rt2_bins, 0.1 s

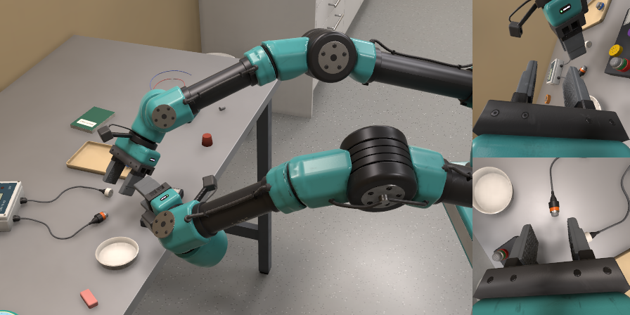R 924 -70 79, 52 41 -75, 70 -71 10, 45. L 848 41 135, 57 -82 1, -16 -12 -98, 40. Camera 690 1165 1000, -2 -82 -57, -100 4 -3

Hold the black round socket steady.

0 131 130 124 129 126 128 140 132 125 127 128 125 129 158
